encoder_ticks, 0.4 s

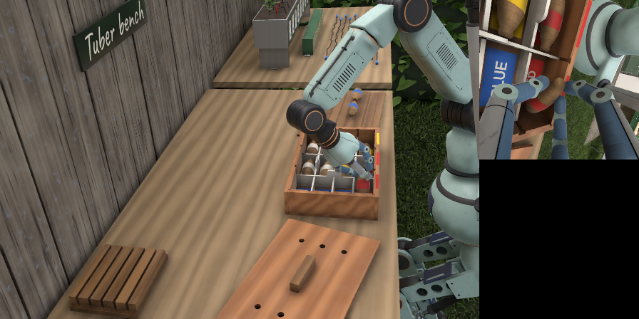R joints -47 22 102 -2 88 -132, 197 251 97, -48 -41 -77, -86 7 50, 22, tips 0 -24 148, 10 9 147, -15 11 147. Torso joints 156. Base. Camera -30 1435 846, 38 -77 -50, -91 -40 -9
1511,2293,3204,2020,3054,548,22,0,-24,148,10,9,147,-15,11,147,156,0,0,2048

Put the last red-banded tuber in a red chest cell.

1515,2290,3212,2022,3040,542,7,0,-5,141,5,-4,142,-9,-1,143,156,0,0,2048
